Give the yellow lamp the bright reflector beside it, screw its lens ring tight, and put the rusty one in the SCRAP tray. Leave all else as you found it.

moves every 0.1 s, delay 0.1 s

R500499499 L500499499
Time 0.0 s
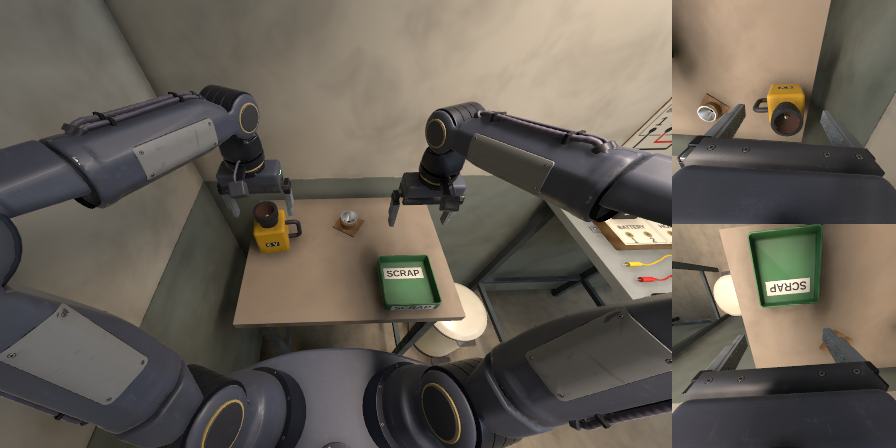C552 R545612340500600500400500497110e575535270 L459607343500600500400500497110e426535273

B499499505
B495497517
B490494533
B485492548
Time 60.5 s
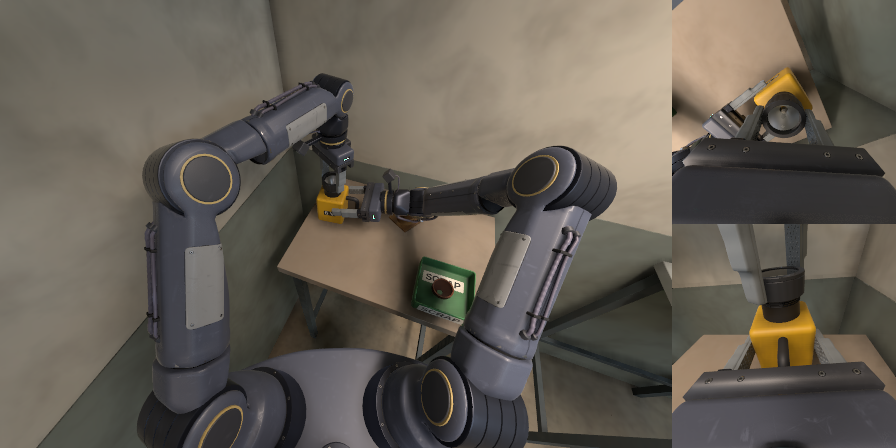C552 R499631374405521524524500597078e577560313 L497615375500600500450500586057e453554310

L499500499500557501500
L499500499500555501500
L499500499500556500500
L499500499500556500500
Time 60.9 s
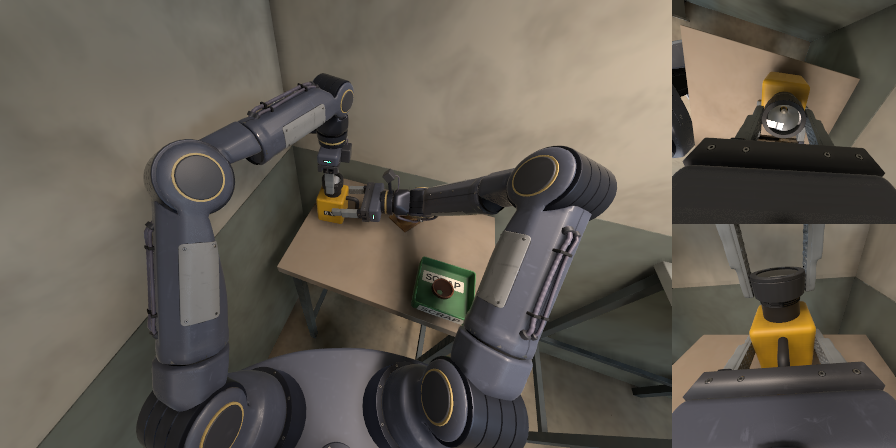C552 R499631374405521524524500597078e577560313 L497616375500600500529500596057e450556312

L499500499500556501500
L499500499500557500500
L499500499500552500510
L499500499500533501500
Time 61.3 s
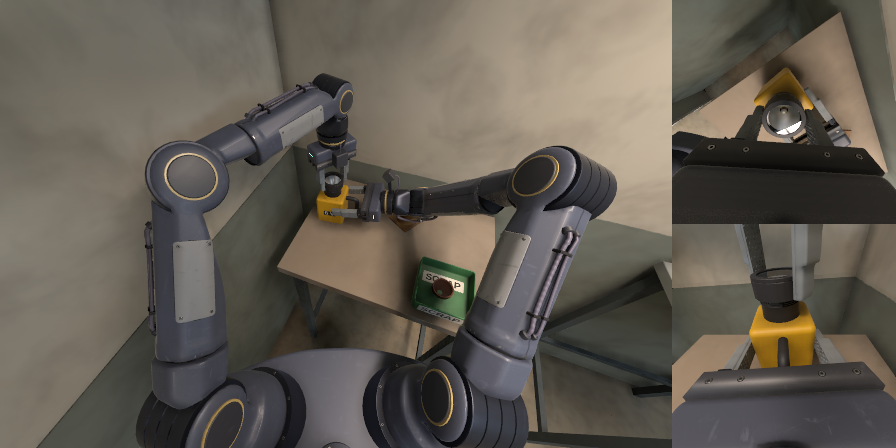C552 R499631374405521524524500597078e577560313 L497616375500600500590500545057e447558314

L499500499500512501500
L500499499500502500500
L500499499500496500500
L499499499500477500500e500501501
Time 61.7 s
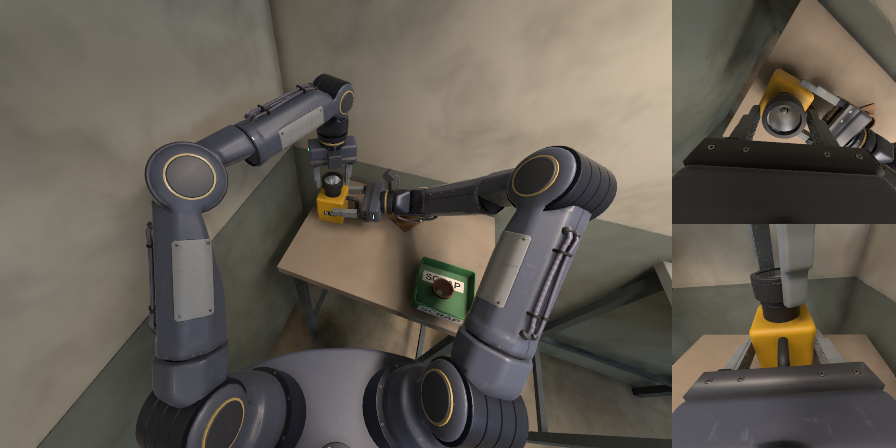C552 R499631374405521524524500597078e577560313 L497616375500600500599500517067e447559315

L499500499500457500500
L499500499500446499500
L500499499501445499500
L499498499501443500500
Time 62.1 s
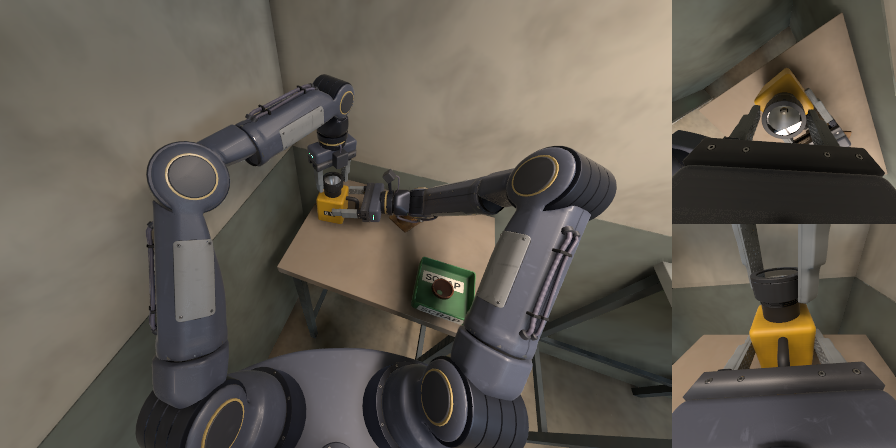C552 R499631374405521524524500597078e577560313 L497616375500600500571500570067e448557313

L500499499500444500500
L499499499500444500500
L499499499500444500500
L499499499501444500500
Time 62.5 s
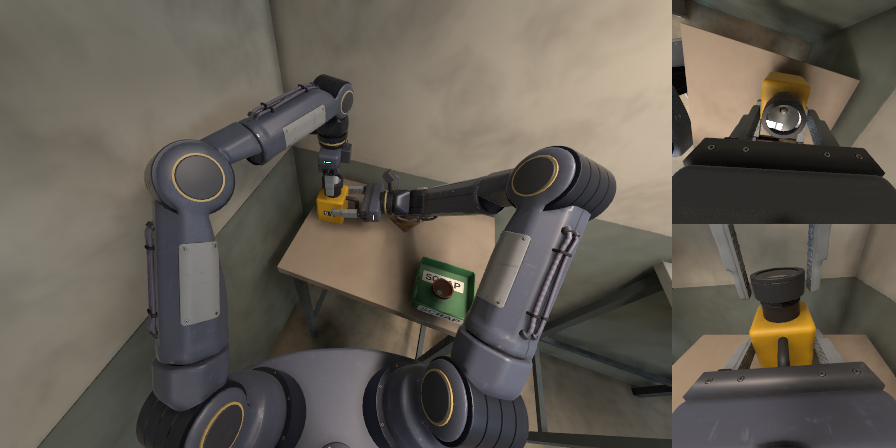C552 R499631374405521524524500597078e577560313 L497616375499600500497500600067e451555311

L500500499501444500500
L500499499500445500500
L499499499500445499500
L499499499500444499500
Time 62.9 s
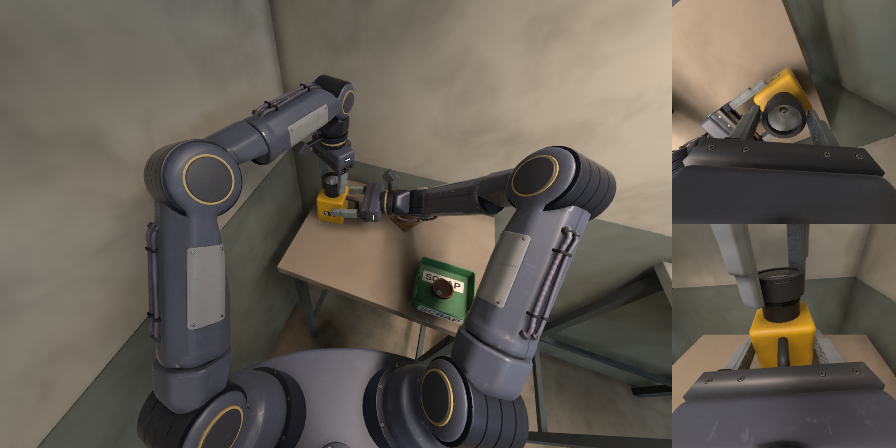C552 R499631374405521524524500597078e577560313 L497616375499600500425499566067e455553309

L499499499500443500500
L500499499500444500500
L499500499501444500500
L499499499501445500500
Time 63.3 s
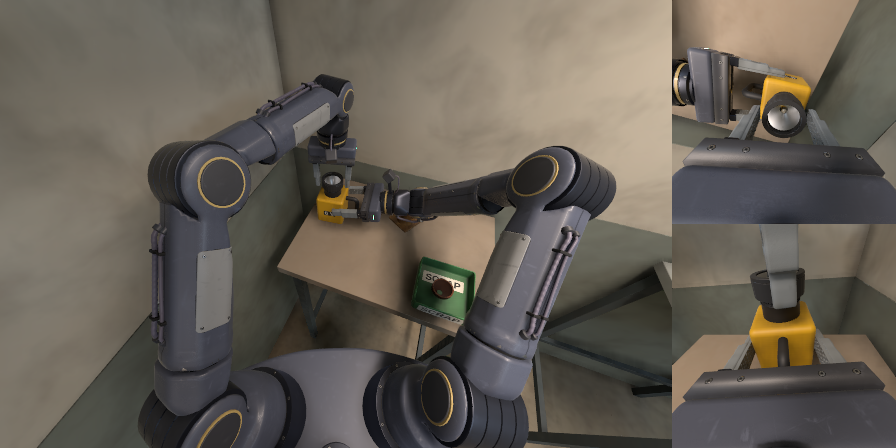C552 R499631374405521524524500597078e577560313 L497616375500600500400500500067e458552307

L499499499500444500500
L499499499500444500500
L499500499501444500500
L499500499501444500500e506499497
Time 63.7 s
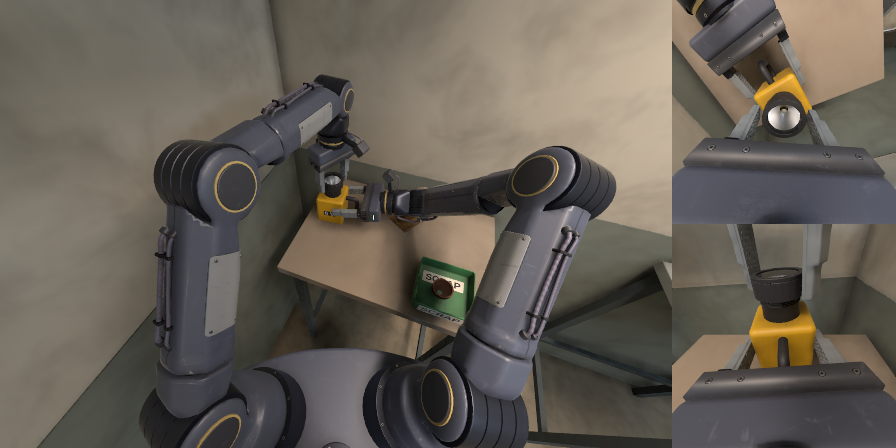C552 R499631375405521524524500597078e577560313 L497616375499600500431499428067e462551305

L500499499500443499500
L499499499500444499500
L499499499501447500500
L499500499501467500500
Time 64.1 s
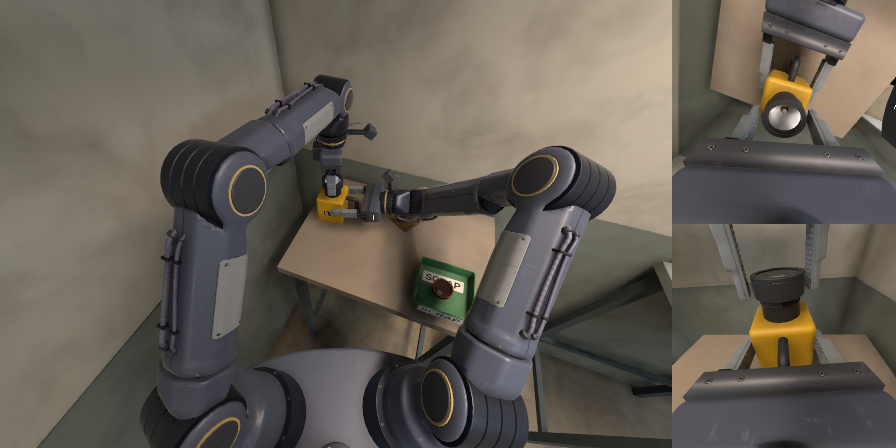C552 R499631374405521524524500597078e577560313 L497616375500600500506500400067e465550304

L500500499500488500500
hold
L499499499500501500479
hold
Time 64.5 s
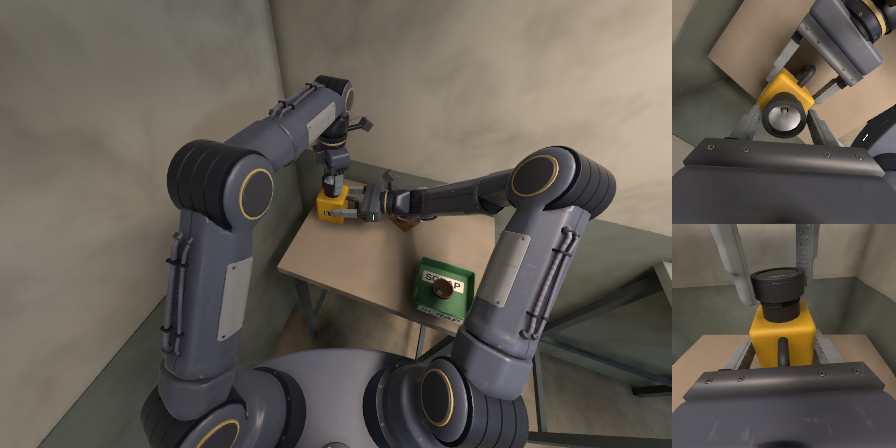C552 R499631374405521524524500597078e577560313 L497616375500600500535500406067e467550303

L499499499500500500500
hold
hold
hold
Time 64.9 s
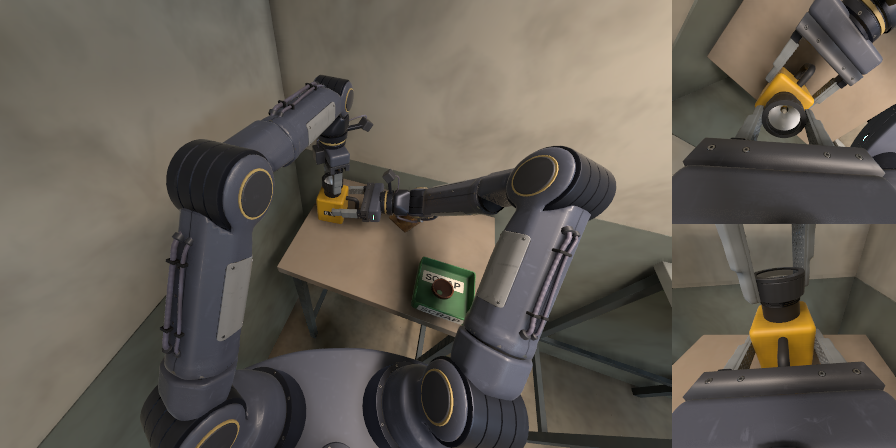C552 R499631375405521524524500597078e577560313 L497616375499600500535500406057e467550303

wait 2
L499500499500523500500
L499500499500545500500
L499500499500556500500
L499500499500556500500
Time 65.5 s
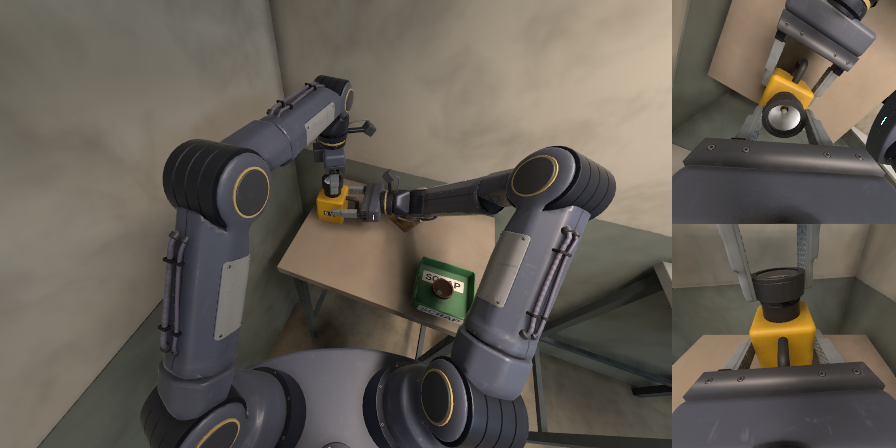C552 R499631375405521524524500597078e577560313 L497616375500600500503500400057e465550304

L499500499500556500500
L499500499500556500500
L499500499499556501500
L499500499499556501500
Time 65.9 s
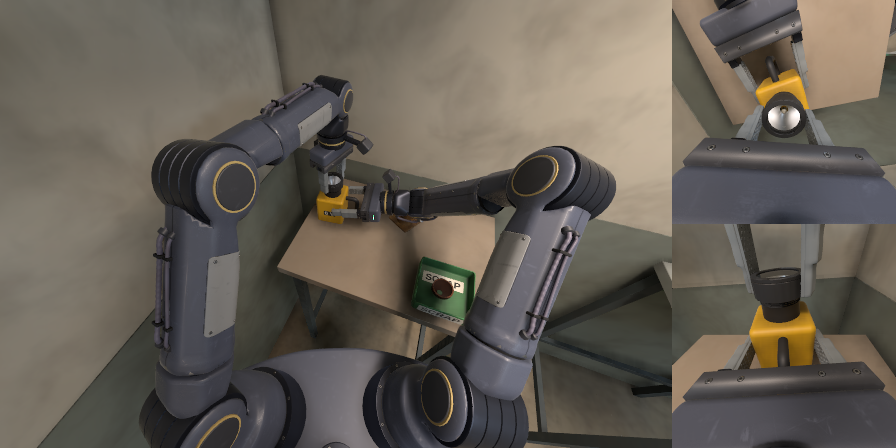C552 R499631375405521524524500597078e577560313 L497616375500600501430500429057e461550305

L499500499500556501500
L499500499500557501500
L499500499500556501500
L499500499500556501500
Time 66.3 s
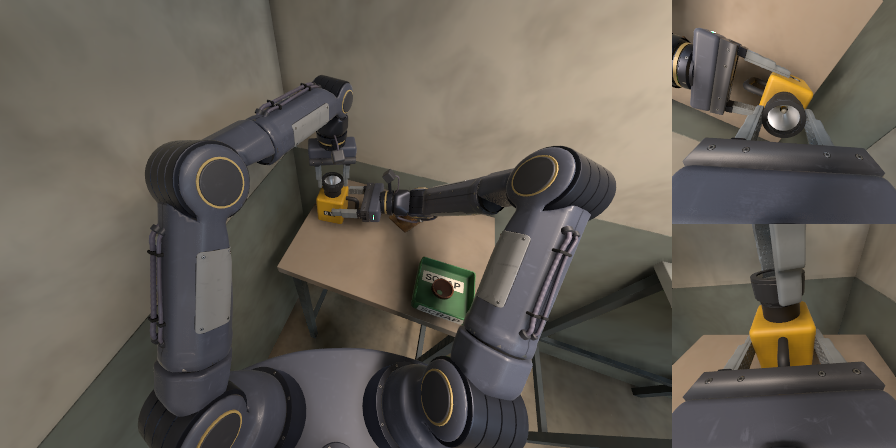C552 R499631374405521524524500597078e577560313 L497616375500600500400500502057e457552307

L499500499500556501500
L499500499500557501500
L499499499500555501500
L499499499500557501500
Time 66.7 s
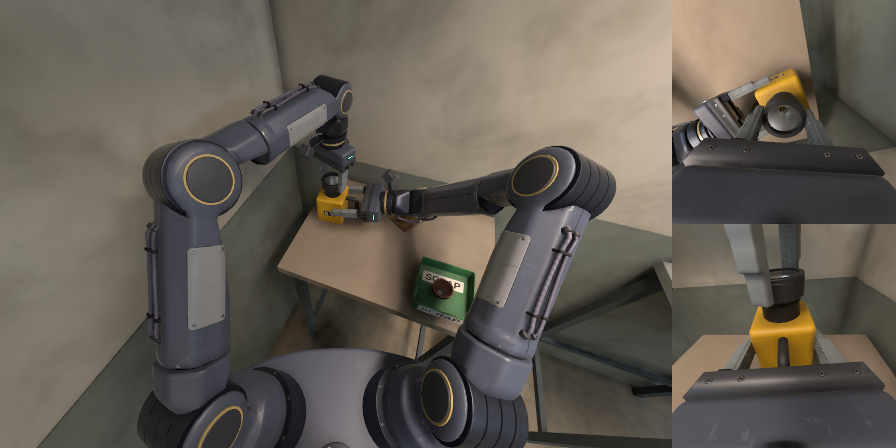C552 R499631374405521524524500597078e577560313 L497616375500600500442500581057e453554310

L499499499500556501500
L499499499500556501500
L499499499500556500500
L499499499500555500500
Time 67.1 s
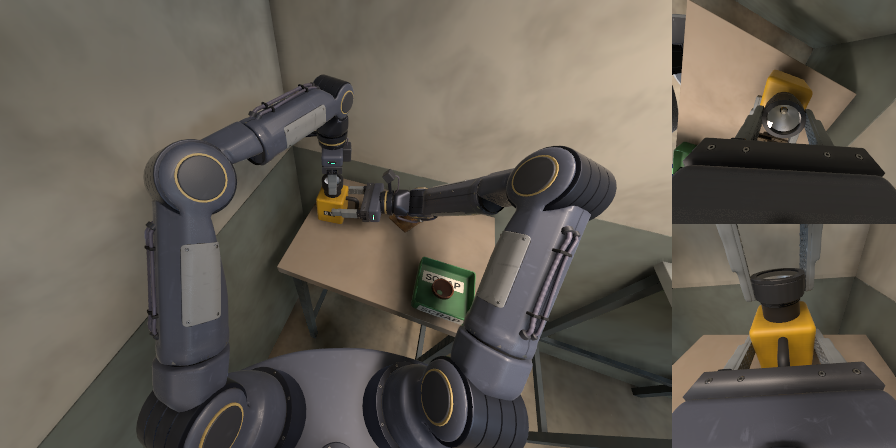C552 R499631374405521524524500597078e577560313 L497616375500600500519500598057e450556312

L499499499500557500500e492509508
L499499499500556500500
L500499499500555500500
L500499499500552500510
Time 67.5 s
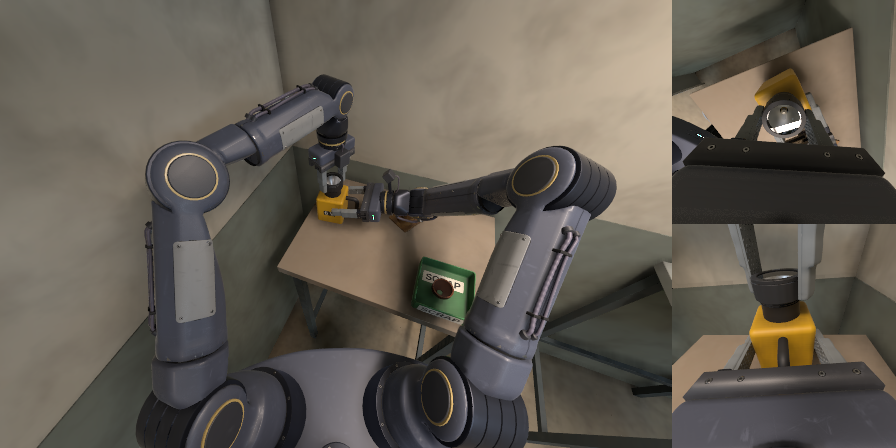C552 R499631374405521524524500597078e577560313 L497616375500600500585500553057e447559314

L500499499500534500500
hold
hold
L499500499500496500500
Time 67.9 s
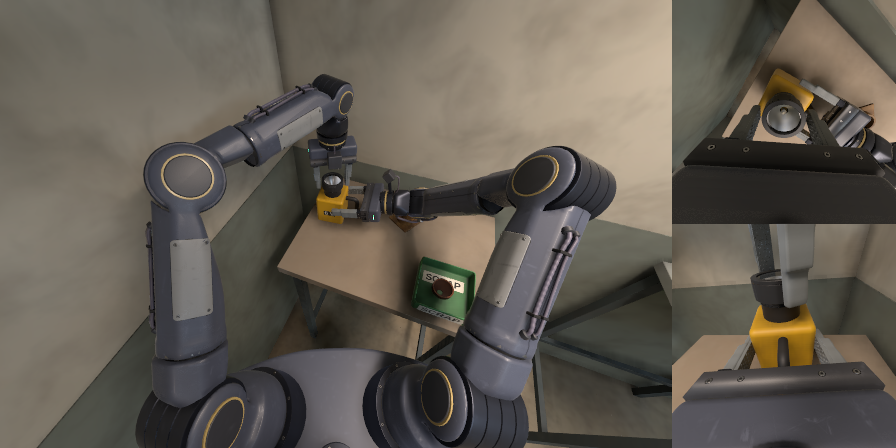C552 R499631374405521524524500597078e577560313 L497616375500600500599500516067e446560315

L499500499500477500500
L500500499500457500500
L500499499500447500500
L499499499500443500500
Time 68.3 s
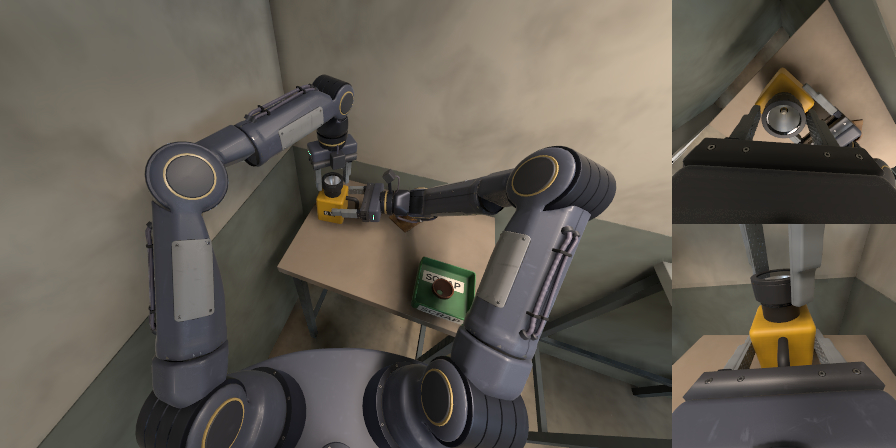C552 R499631374405521524524500597078e577560313 L497616375500600500589500545067e447559314

L499499499501443500500
L500499499501443500500
L500499499500445500500
L499499499500444500500
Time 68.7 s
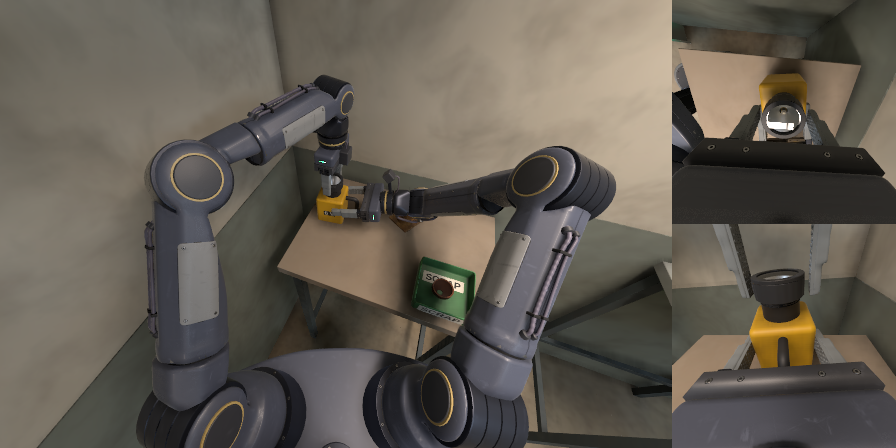C552 R499631374405521524524500597078e577560313 L497616375499600500517500599067e451556312

L499499499501444500500
L499499499501445500500
L500499499500445499500e505498498
L500499499500444499500
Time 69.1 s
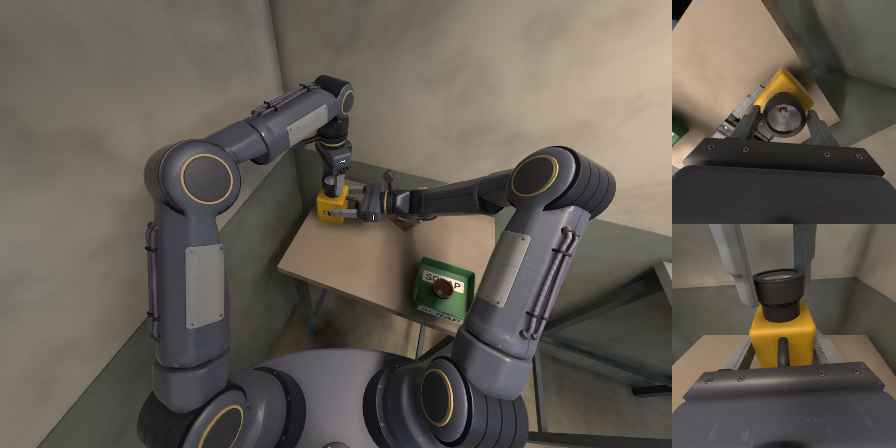C552 R499631374405521524524500597078e577560313 L497616375499600500448499586067e453554310

L499500499500443500500
L499499499501443500500
L499499499501444500500
L500499499500445500500
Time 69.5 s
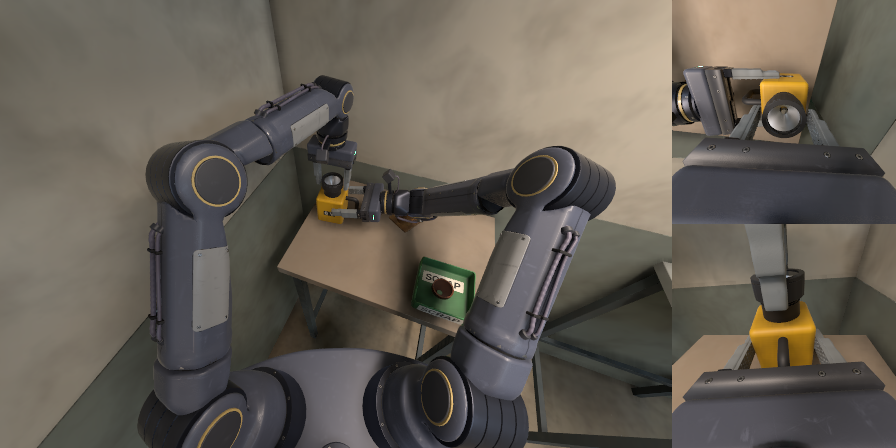C552 R499631374405521524524500597078e577560313 L497616375500600501401500511067e457552307

L500500499500443500500
L499500499500443500500
L499499498501444499500
L500499499501444499500
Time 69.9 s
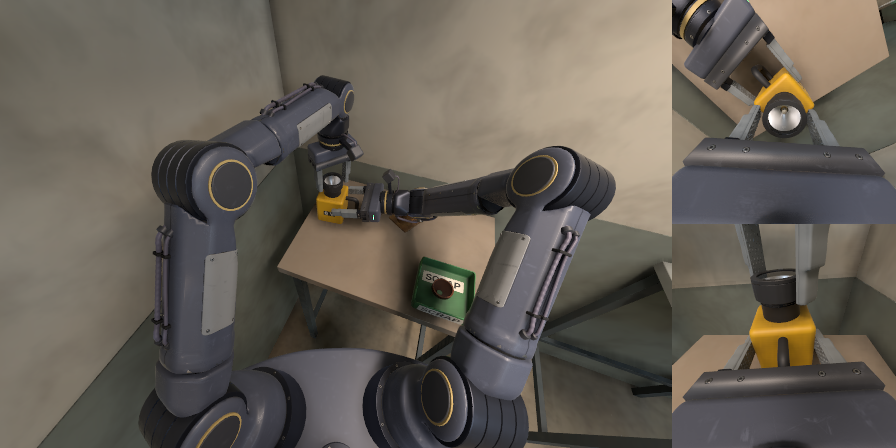C552 R499631374405521523524500597078e577560313 L497616375499600500424499435067e461551305

L500499499500444500500
L499500499500444500500
L499499499501445500500
L500499499501448500500
